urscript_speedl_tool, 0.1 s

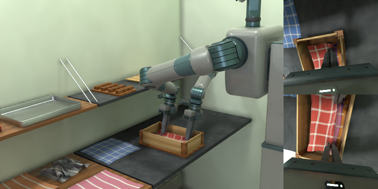R 235 765 1779, -21 97 -9, 63 21 75, 9. L 103 765 1890, -22 97 -9, 63 21 74, 2. Base. Camera 816, -1 27 96, 100 4 0

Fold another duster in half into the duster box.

speedl(in_tool([0.000, 0.000, 0.000, 0.00, 0.00, 0.00]), a=5) # right
rq_move(246) # right
speedl(in_tool([0.000, 0.000, 0.000, 0.00, 0.00, 0.00]), a=5) # left
rq_move(246) # left
set_base([0.000, 0.000, 0.00])
